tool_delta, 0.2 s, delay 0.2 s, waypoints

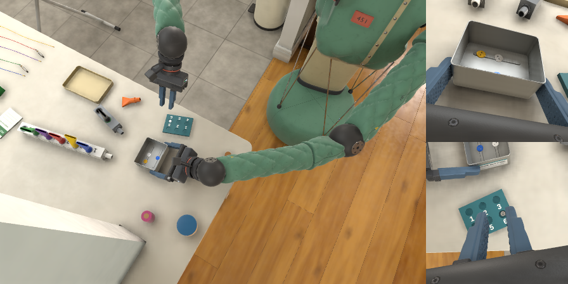R -164 817 462, -19 87 -46, -92 0 38, 22. L -190 913 300, -84 42 35, 38 0 92, 100. Camera 937, -1 93 37, 100 1 0

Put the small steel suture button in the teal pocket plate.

R497501501500500500500 L500501501500500500496
